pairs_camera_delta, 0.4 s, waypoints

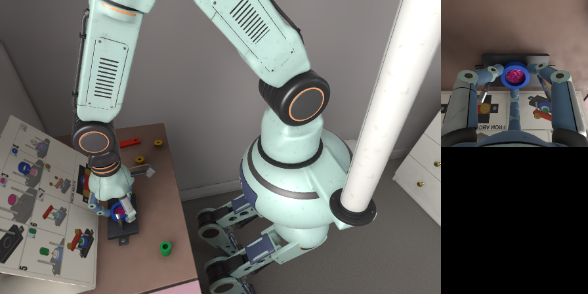R -249 155 672, -5 74 67, -23 64 -73, 45, tips 0 -29 146, 27 16 146, -26 16 146. Base. Camera 610, 5 -74 -67

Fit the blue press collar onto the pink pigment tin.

position x=+0 y=+2 z=+2 grip=+5 thumb thumb_x=+0 thumb_y=-3 thumb_z=+0 index index_x=+3 index_y=+2 index_z=+0 middle middle_x=-3 middle_y=+2 middle_z=+0
